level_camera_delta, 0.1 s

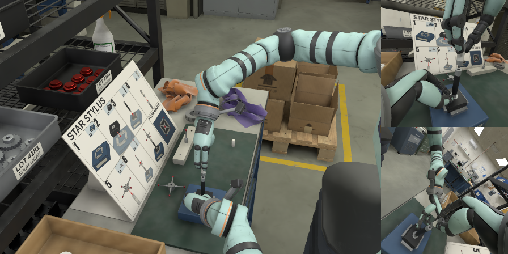R 21 617 684, -5 99 -10, -30 -11 -95, 1, tips 13 32 104, 20 49 105, 5 43 104. L 16 721 665, 20 67 72, 96 0 -27, 0, tips 15 -32 104, 14 -45 105, 5 -37 60. Base. Camera 1649, -1 59 81, 100 2 0

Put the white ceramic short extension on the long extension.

R499501500500500500499t501511496i498490496m500498499 L500503500500500500500t499501500i500498501m500500500 B500500500
